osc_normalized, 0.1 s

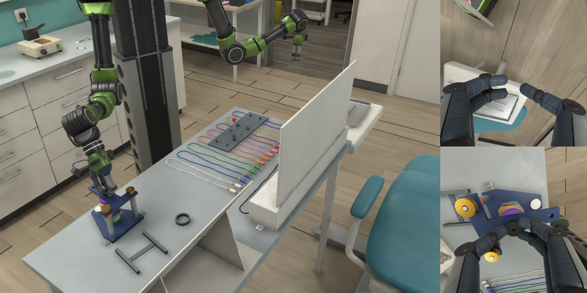R 541 -441 133, -1 0 -100, -98 -20 1, 15, tips 0 -18 143, 12 15 145, -12 12 145. L 163 708 181, 0 0 -100, -60 80 0, 17, tips 0 18 130, 12 -17 131, -12 -16 130. Base. Camera 1532 -634 909, -71 44 -55, 55 84 -3

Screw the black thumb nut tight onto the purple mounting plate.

[0.000, 0.000, 0.000, -0.001, 0.000, -0.158, 0.99, 0.000, -0.065, 0.037, 0.000, 0.058, 0.031, 0.000, 0.052, 0.029, 0.000, 0.000, 0.000, 0.000, 0.000, 0.000, 0.73, 0.000, 0.000, 0.000, 0.000, 0.000, 0.000, 0.000, 0.000, 0.000, 0.000, 0.000, 0.000]
